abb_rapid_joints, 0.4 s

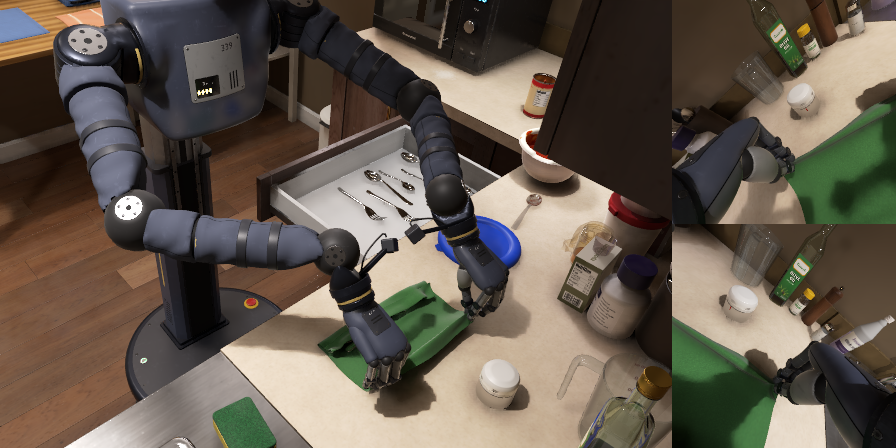R joints 66 16 -71 65 32 -62 52, 719 -75 959, 9 0 -100, 100 1 9, 0, tips 16 42 125, 23 52 126, 5 47 126, -12 47 121, -28 49 110. L joints 67 26 -73 69 37 -58 52, 721 148 960, 9 0 -100, -100 -2 -9, 0, tips 15 -38 126, 22 -49 125, 4 -48 126, -13 -47 121, -28 -49 109. Torso joints 775. Base. Camera 1074 -556 1741, -56 54 -63, 65 76 7
T_ROB_R: MoveAbsJ [66.1,16.2,-71.2,65.1,32.5,-61.6,52.5], vmax, fine, tool0;
T_ROB_R: g_MoveTo 0.0;
T_ROB_R: Set_thumb [16.1,42.0,125.2];
T_ROB_R: Set_index [23.2,52.3,126.2];
T_ROB_R: Set_middle [4.6,47.3,125.6];
T_ROB_R: Set_ring [-12.4,46.8,121.4];
T_ROB_R: Set_little [-28.1,49.1,109.6];
T_ROB_L: MoveAbsJ [66.9,25.6,-73.4,69.1,37.0,-58.4,51.7], vmax, fine, tool0;
T_ROB_L: g_MoveTo 0.0;
T_ROB_L: Set_thumb [14.9,-38.1,125.7];
T_ROB_L: Set_index [22.1,-48.9,125.2];
T_ROB_L: Set_middle [3.6,-47.7,126.0];
T_ROB_L: Set_ring [-12.9,-47.3,121.4];
T_ROB_L: Set_little [-28.0,-49.3,109.3];
Set_torso [775.3];
Set_base [0.0,0.0,0.0];

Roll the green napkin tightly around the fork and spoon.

T_ROB_R: MoveAbsJ [66.0,16.9,-71.1,66.9,32.1,-62.6,53.0], vmax, fine, tool0;
T_ROB_R: g_MoveTo 0.3;
T_ROB_R: Set_thumb [16.8,64.9,115.8];
T_ROB_R: Set_index [20.3,39.2,120.9];
T_ROB_R: Set_middle [4.5,41.3,122.5];
T_ROB_R: Set_ring [-12.4,47.4,121.4];
T_ROB_R: Set_little [-27.5,49.4,109.5];
T_ROB_L: MoveAbsJ [66.9,26.3,-73.2,70.6,36.7,-59.0,52.2], vmax, fine, tool0;
T_ROB_L: Set_thumb [17.5,-63.5,116.0];
T_ROB_L: Set_index [19.8,-37.4,120.6];
T_ROB_L: Set_middle [4.6,-40.8,122.4];
T_ROB_L: Set_ring [-12.9,-48.1,121.4];
T_ROB_L: Set_little [-27.8,-50.0,109.3];
Set_base [-0.1,0.0,0.0];
